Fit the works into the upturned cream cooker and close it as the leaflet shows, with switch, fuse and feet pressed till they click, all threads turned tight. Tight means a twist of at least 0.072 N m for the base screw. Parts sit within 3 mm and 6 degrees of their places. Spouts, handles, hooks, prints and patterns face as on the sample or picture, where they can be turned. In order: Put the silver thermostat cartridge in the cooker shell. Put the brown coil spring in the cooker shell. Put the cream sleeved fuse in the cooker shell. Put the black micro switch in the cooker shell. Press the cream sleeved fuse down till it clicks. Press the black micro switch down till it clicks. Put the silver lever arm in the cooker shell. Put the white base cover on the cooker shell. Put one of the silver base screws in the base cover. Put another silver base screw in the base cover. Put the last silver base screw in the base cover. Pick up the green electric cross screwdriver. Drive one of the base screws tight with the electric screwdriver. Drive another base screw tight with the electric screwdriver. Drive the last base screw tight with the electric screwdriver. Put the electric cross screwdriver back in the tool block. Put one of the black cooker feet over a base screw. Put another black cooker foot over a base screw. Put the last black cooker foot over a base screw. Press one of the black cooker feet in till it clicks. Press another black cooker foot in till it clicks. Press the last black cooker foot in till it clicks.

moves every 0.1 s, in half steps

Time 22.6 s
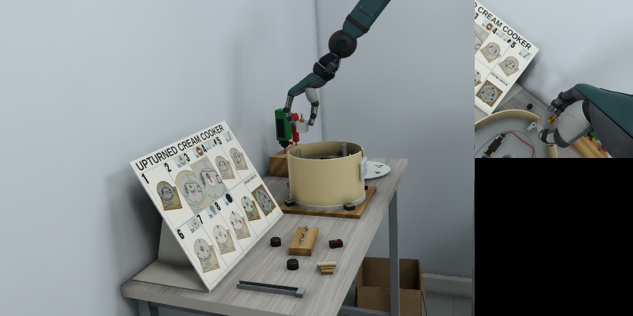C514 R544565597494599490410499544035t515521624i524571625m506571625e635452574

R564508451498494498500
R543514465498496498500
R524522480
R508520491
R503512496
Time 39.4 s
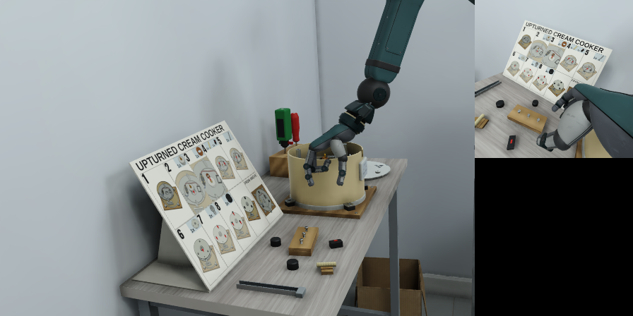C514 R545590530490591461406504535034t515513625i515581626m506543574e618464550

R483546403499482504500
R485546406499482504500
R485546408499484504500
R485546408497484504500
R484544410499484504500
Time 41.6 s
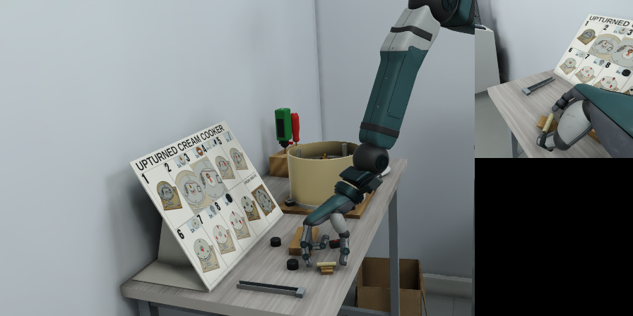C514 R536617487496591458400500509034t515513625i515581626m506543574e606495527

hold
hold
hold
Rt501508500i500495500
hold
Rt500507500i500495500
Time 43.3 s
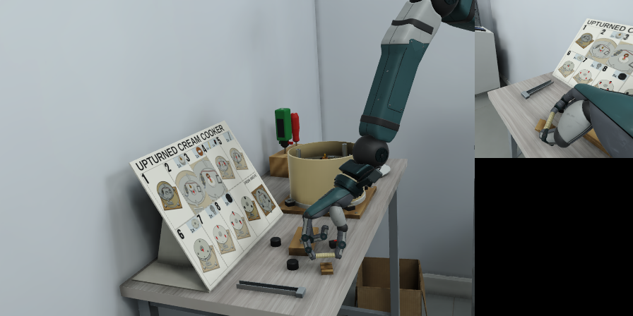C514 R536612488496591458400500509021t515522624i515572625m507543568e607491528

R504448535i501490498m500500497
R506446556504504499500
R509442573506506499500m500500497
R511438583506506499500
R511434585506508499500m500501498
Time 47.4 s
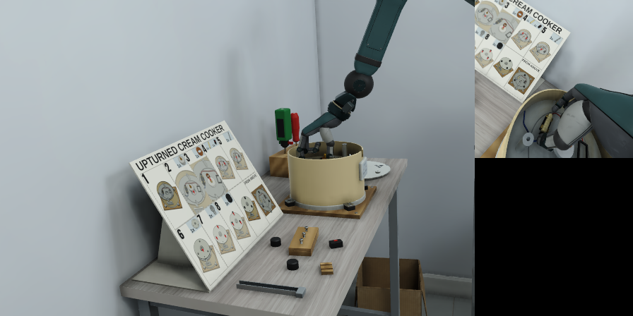C514 R547590580492598483410500543033t515514625i515580625m507543573e621462572

hold
hold
R500486500
R500470500t500505500i500495500
R502454500t501511499i501489499m500500499
R502444498t500504500i500496500m500500501
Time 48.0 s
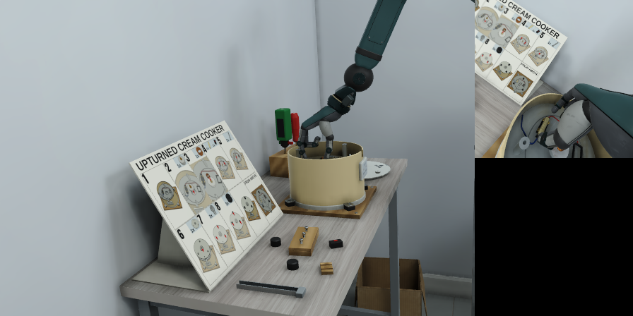C514 R547586580492598483410500543030t515516625i515577625m506544574e625459571

R500446488500498498500t501514497i502486497m500500499
R499456473500494498500t500498500i500503500m500500501
R499474451502486498500
R501492431504480499500
R500502413504476499500
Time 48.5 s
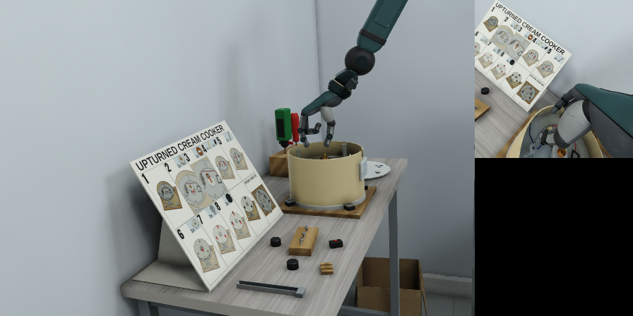C514 R548575571495599484406500534024t515520624i516574625m507543574e631453566

R501504398504472499500
R501514394504472499500
R501528394504472499500
R501542398504472501500
R501554405504474501500
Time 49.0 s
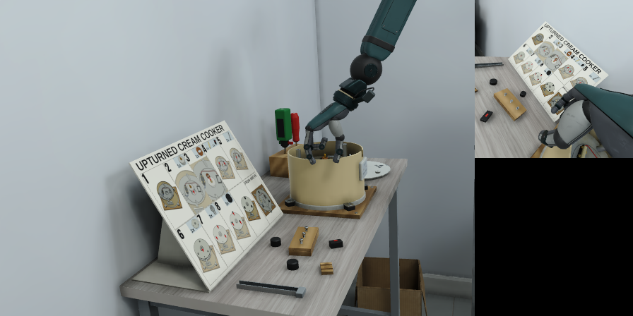C514 R548581544499599488400500508025t515519624i515575625m507543574e626456556

R502566413504478501500
R501572419502480500500
R502574423502480500500
R502574425504480501500
R502566433504482501500
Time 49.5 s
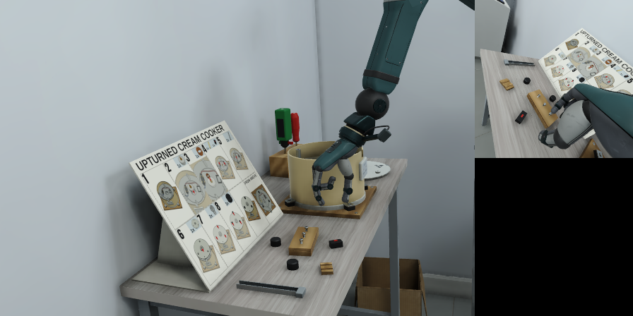C514 R548600523502600492401500488025t515519624i515575625m507543574e615470544

R502554443502486502500
R504540458500490502500
R501526472500494500500
R501512486500496500500
hold
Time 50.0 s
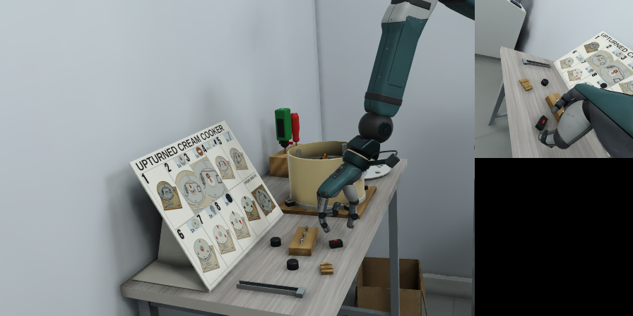C514 R548610514502600493402500479025t515519624i515575625m507543574e610478538

hold
hold
R494512499
R488524498
R488530498
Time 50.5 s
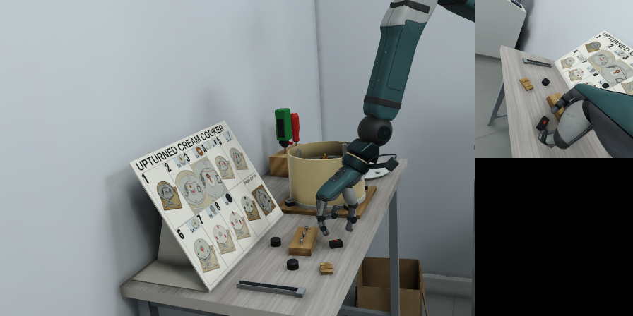C514 R547613513502600493402500479025t515519624i515575625m507543574e609481538

R492528499
R498526500
R500522500
R500514500
R500504500
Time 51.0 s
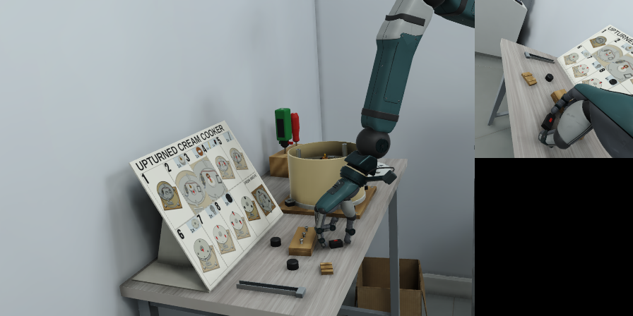C514 R546619513501600493402500479025t515519624i515575625m507543574e606486537

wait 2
Rt500505500i500497500
hold
Ri500497500
Rt500504500i500497500
Ri500497500
Rt500503500i500497500
Rt500503500i500497500
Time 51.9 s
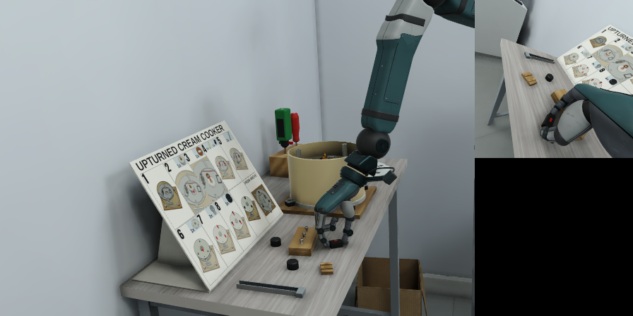C514 R546619513501600493402500479016t516526624i516570625m507543574e606486537

Rt500504500i500497500
Ri500497500
Rt500501500i500499500
Rt500505499i500495499m500500498
Rt500509498i501491498m500500497
R500498500m500500497
R500484500t501510498i501490498m500500497
R500470502m500500497
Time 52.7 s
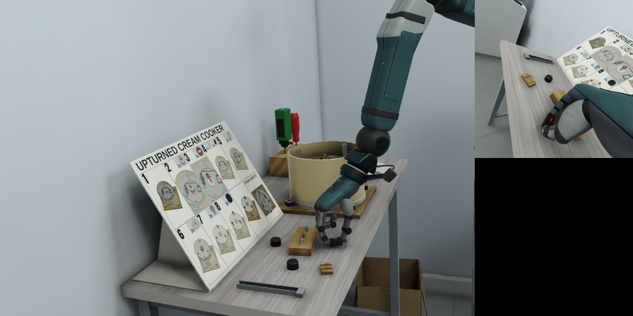C514 R546617513501600493402500479012t515529624i515567625m507544570e607485537

R500458510500502500500t501510497m500500497
R498450522500504500500m500500497
R494448544500508500500
R493446562500512500500m500500497
R492442576500514500500
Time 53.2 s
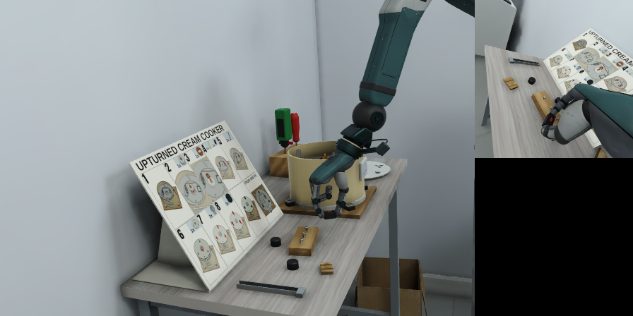C514 R545603524500600493401499486012t515529624i515567625m507544566e612474543

R491438584502516498500m500500497
R494436586502516498500
R498436589502516500500
R500436589502516500500m500501499
R502438590502518500500
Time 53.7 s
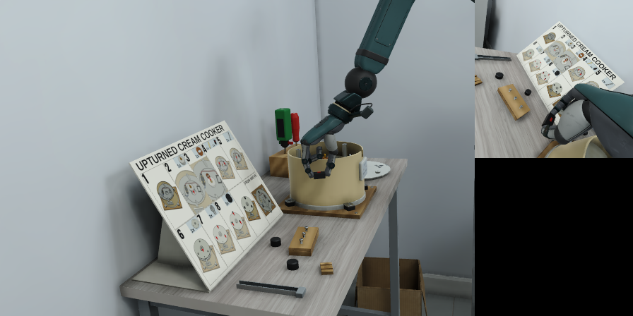C514 R544585547499600494400499502012t515529624i515567625m507544563e621461555

R505444593500518498500
R508452597502518498500
R515470603502520500500
R521486606502520500500
R525494608502520498500
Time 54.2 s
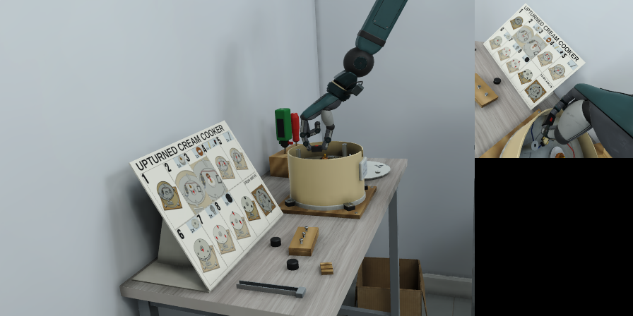C514 R548577573499600495402500520012t515529624i515567625m507545563e630454566

R529498607502522498500
R532500602502522500500
R535502596502520500500
R532510581502516498500
R525518564502512498500
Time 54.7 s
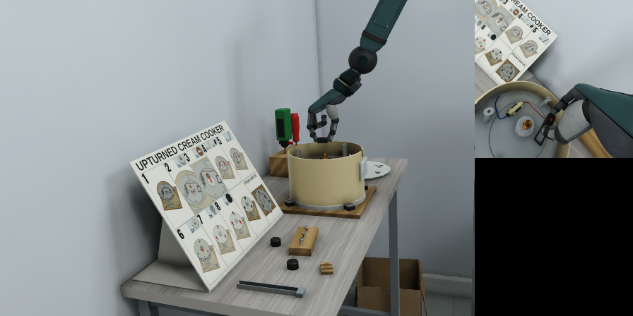C514 R556578597498600496407500537012t515529624i515567625m507545563e633453575

R515526539500508500500
R507528518500504500500
R503518507
hold
hold
hold
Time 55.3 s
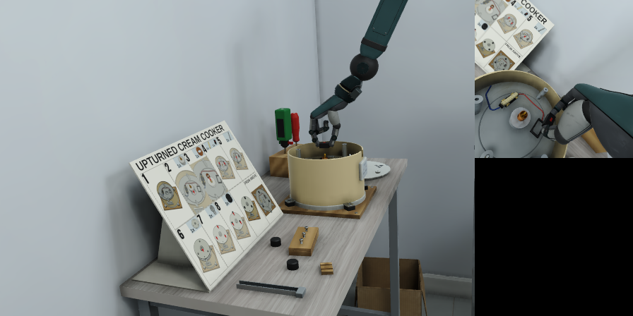C514 R558582600498600496408500540012t515529624i515567625m507545563e631455578

R500514500502500500500
R500528500502500502500
R500530500
R500528500
R500524500
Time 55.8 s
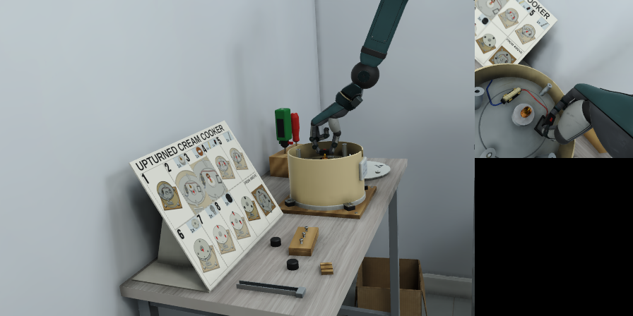C514 R558588601497600497408499540012t515529624i515567625m507545563e627459580

R500520500t500507498i501492498
R500510500t500502500i500497500
Rt500499500i500501500
Rt500497500i500504500
Rt500495500i500505500
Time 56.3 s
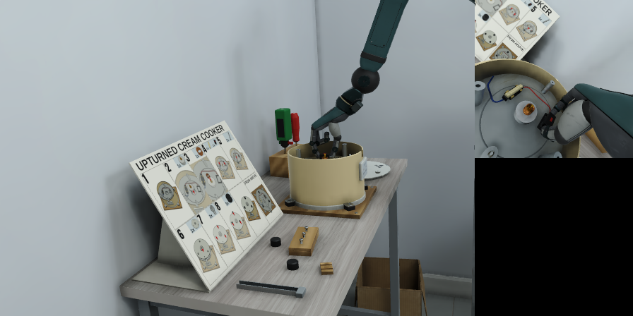C514 R558591601497600497408499540015t515527624i515569625m507545563e625461581

R500502500t500493500i500506500m500499505
Ri500502500m500500506
Rm500500506
Rm499500506
hold
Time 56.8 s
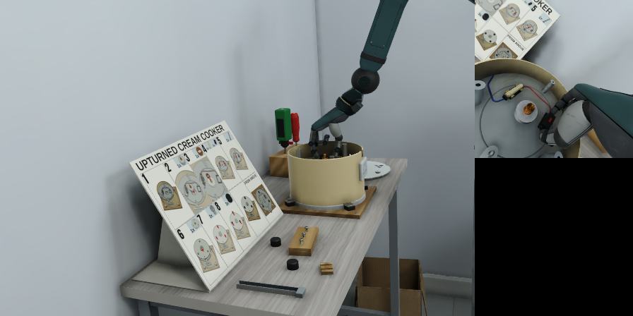C514 R558591601497600497408499540023t515521624i515573625m506544570e625461581

Rm500500504
Rm500500502
hold
R500498500
R500488500
R500476498
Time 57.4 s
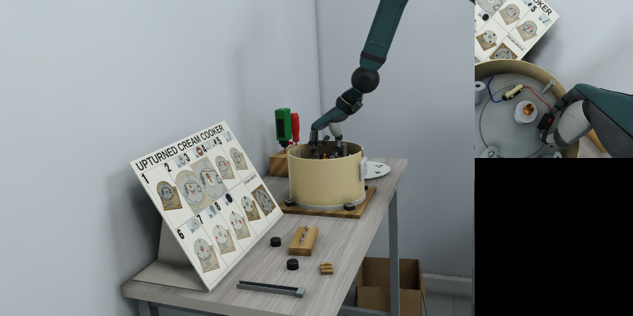C514 R558590601497600497408499540023t515521624i515573625m506544574e626460580

R505466497
R507458497
R509466496500498500500
R511478494
R507490495
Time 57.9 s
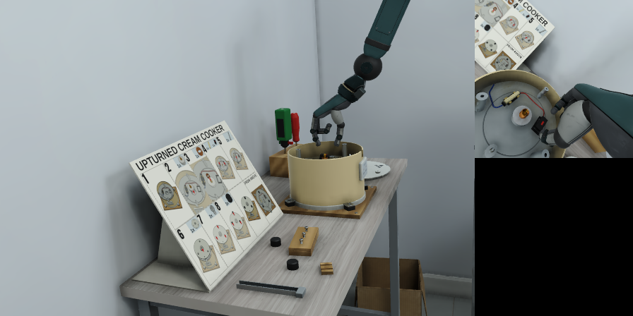C514 R560582600497600497408498539023t515521624i515573625m506544574e632454578

R502496498500500500500
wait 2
Ri500501500
Rt515505501i500511500m500499504
Rt541526493i502535495m499509530
Rt551547477i507555483m497551551
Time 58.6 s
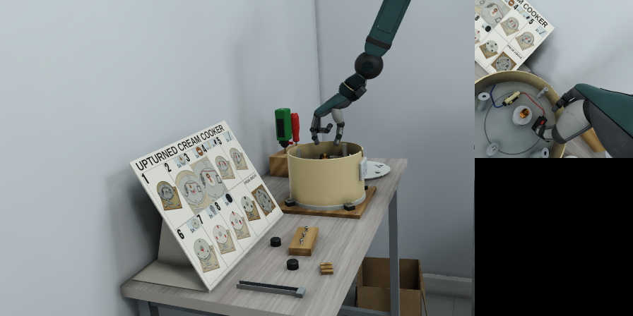C514 R560581599497600497408498539023t533527625i515587625m506543583e632454578

Rt536562461i510554474m498596531
Rt501562455i508531481m499595499
Rt488540470i505512490
Rt491516487i503506494m501523483
Rt497500501i498494506m500501499
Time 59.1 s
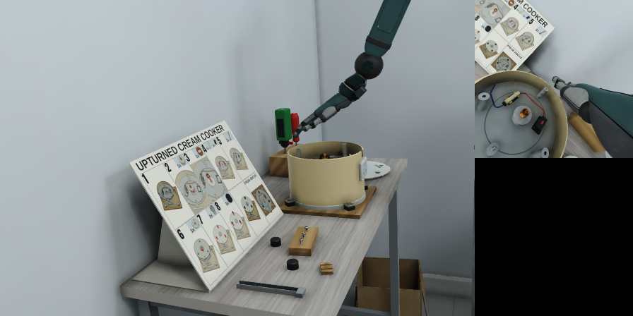C514 R560581599497600497408498539028t560601576i526639601m504648607e632454578

Rt498486510i491464523m499457519
Rt488473513i490430528m500410505
Rt476461507i495421515m502406467
Rt468458495m503441454
Rt476471493i501475497
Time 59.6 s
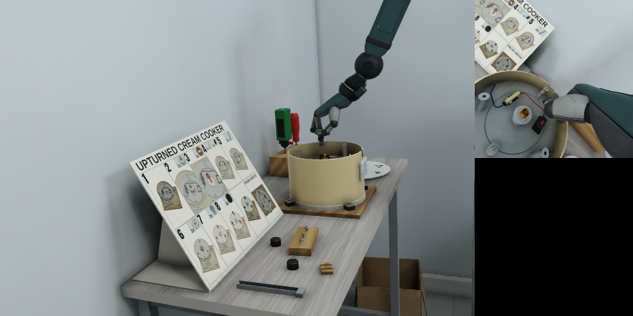C514 R560581599497600497408498539000t537563587i516558627m505547589e632454578

Rt485481496m501497491
Rt494495497i500497499m500499494
R498500498t498498498i501494498m500500495
R492500488502496500500t498498498
R484502475502492502500t498498499
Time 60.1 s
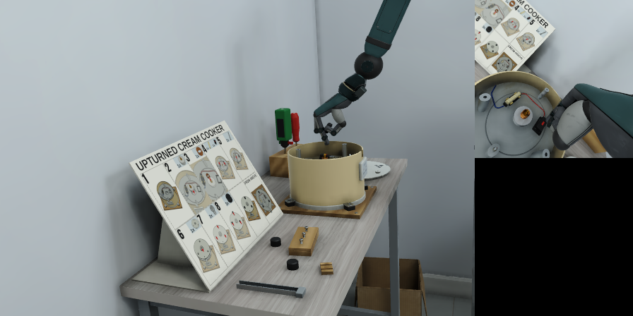C514 R559581598497600497407498538000t522545581i517548624m506544575e632454577

R474506456503486505500i500498500
R462510440505480505500i500500501
R459514435505480505500
R462518440505482505500
R472518454503486505500i500499500
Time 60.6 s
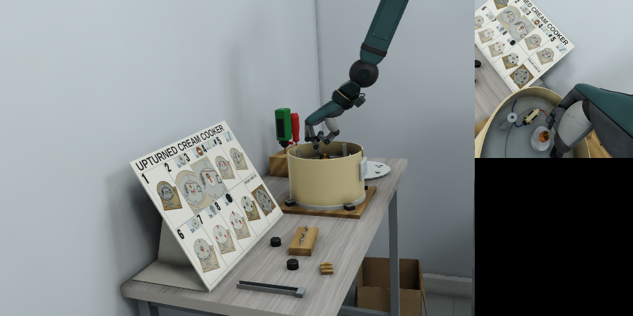C514 R550584585493600501403493522000t521544581i517548624m506544575e626458572

R482514468501490504500i500500501
R491506482i500499500
Ri499500500
R500500498500500500500i500501500
hold
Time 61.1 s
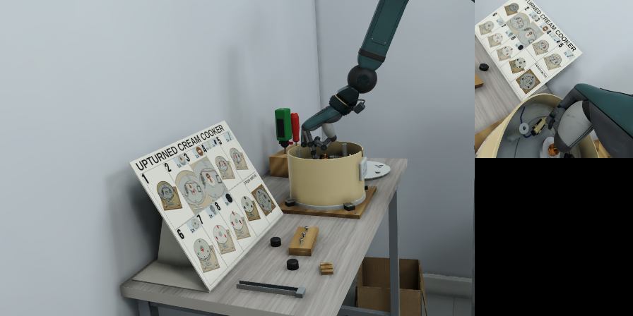C514 R547586580491600501402491518000t521544581i517547624m506544575e623460571

R500502498
R498510498i500502501
R498518498i499502501
R500522498
R502522498
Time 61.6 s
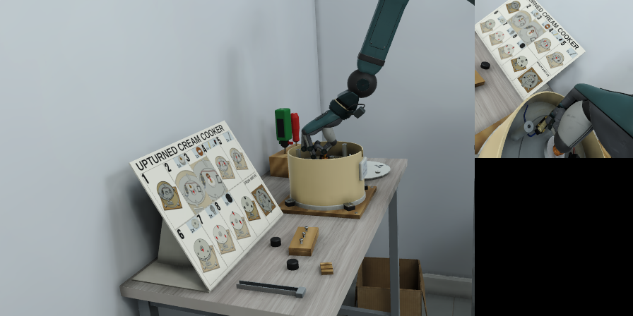C514 R547589580491600501402491518000t521544580i517547624m506544575e621462571

R506524499
R508532499
R508542499i500502501
R511548498
R513548498i499505502
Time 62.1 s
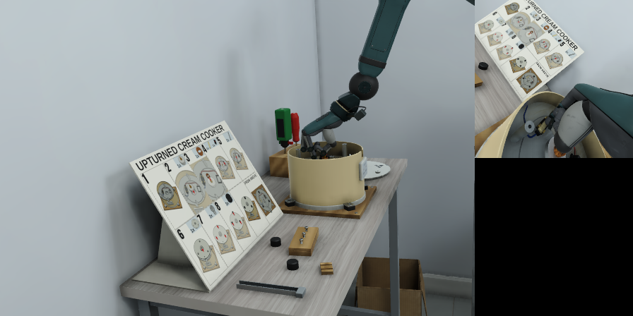C514 R547590580488599502402488518000t521544580i518545623m506544575e620463571

R513548498i499504501
Ri499504501
Ri499505502
R513550498i499503501
Ri499504502
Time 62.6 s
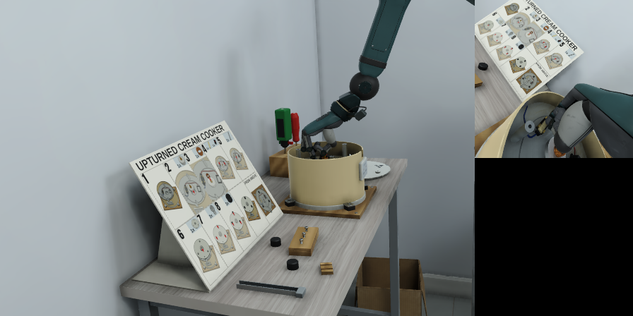C514 R547590580488599502402488518000t521544580i518545623m506544575e620463571

R513548498i499503501
R511536498i499504502
R506520499i499506502
R502500500i499506502
R500482502
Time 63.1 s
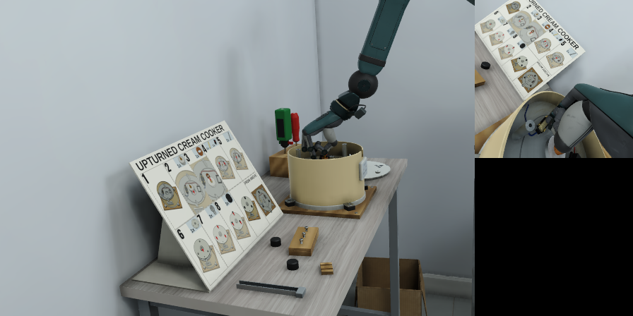C514 R547589580491600501402491518000t521544580i517550625m506544575e622462571

R502468513
R512464525500504500500i500498499
R524474545500510500500i501497499
R531488563500516500500i501497499
R534504571500516500500i500498500
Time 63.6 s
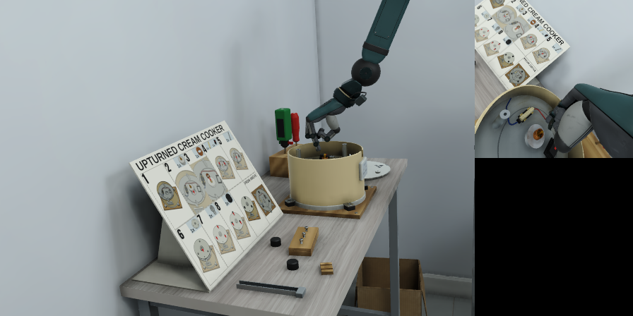C514 R553582591491600502404491526000t521544580i517549625m506544575e628456573

R534516569500516498500
R527518554500512500500
R518516536500508500500
R510510520
hold
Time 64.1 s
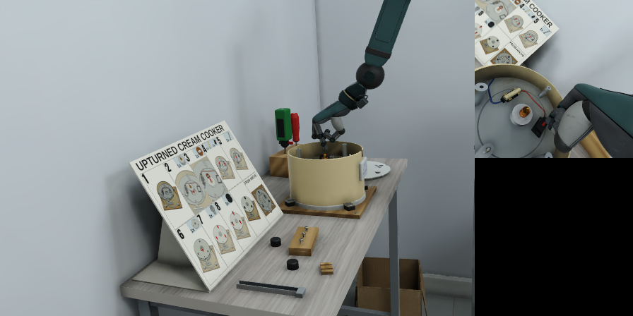C514 R558586601492600503406491534000t521544580i517546624m506544575e628458579

R502500502500500500500
hold
R500502500
R500508500
R502516498
R502520498
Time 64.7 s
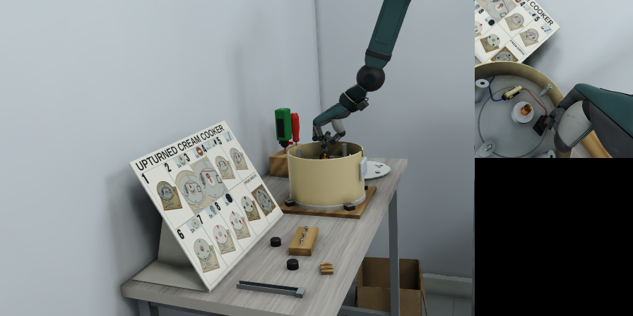C514 R558588601492600503406491534000t521544580i518546624m506544575e627459580

R504522499
R507526497i500502501
R507534497
R509540498
R511548496i499504501
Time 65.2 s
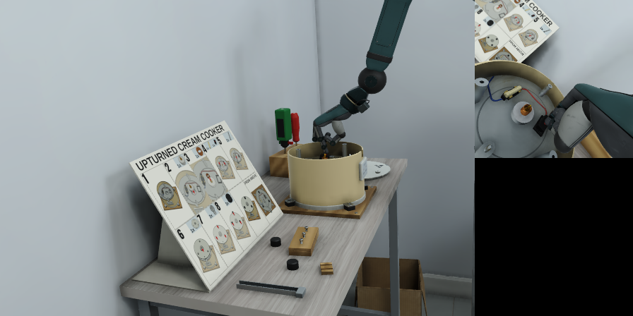C514 R558588601489599504407489534000t521544580i518544623m506544575e626460580

Ri499505502
Ri499507502
Ri499505502
hold
Ri499505502
Ri499508503
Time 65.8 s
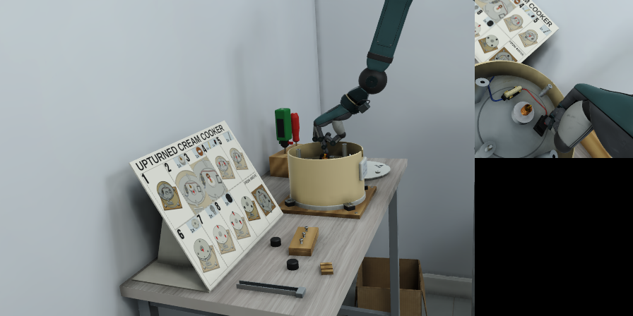C514 R558588601489599504407488535000t521544580i518544623m506544575e626460580

R509546496i498509503
R507534497
R502520498
R500502500i498509503
R498486502
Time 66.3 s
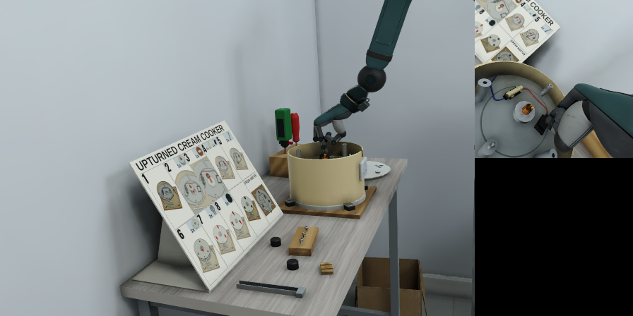C514 R558588600492600503406491534000t521544580i517551625m506544575e627459580

R491478504504496499500
R487480506507492497500i500498500
R478496508511488496500i501496499
R472512511513484494500i501496499
R476514510511486496500
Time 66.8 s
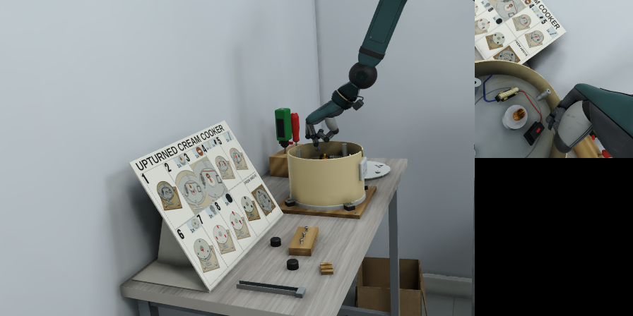C514 R553586603495599510403492524000t521544580i517549625m506544575e627459579

R485510505509490498500
R493504503i500499500
hold
R500502500500500500500
hold
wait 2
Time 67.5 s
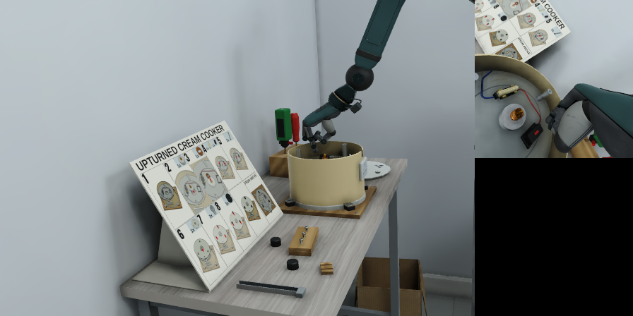C514 R552587604495599513402492520000t521544580i517548625m506544575e625461580

R500512500
R502520500
R504518499
R505512497
R507506497
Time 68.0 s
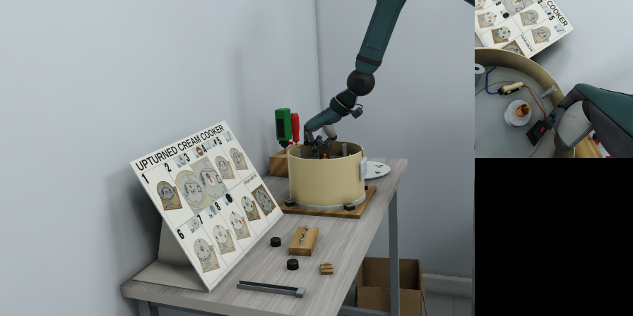C514 R552591603495599513402492520000t521544580i517548625m506544575e623463581

R509502498
R504498499
R500492500
R498480502
R498468502
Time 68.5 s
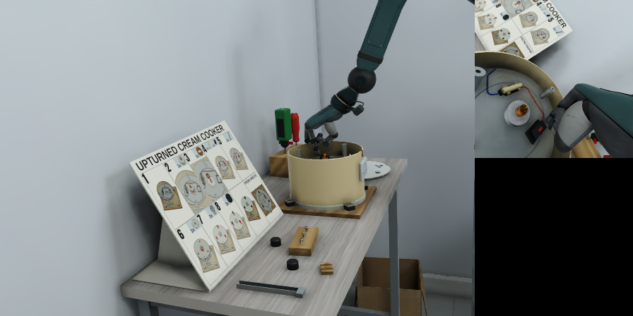C514 R553589603495599513402492520000t521544580i517548625m506544575e624461580

R498462500
R500466500
R500480500
hold
hold
hold
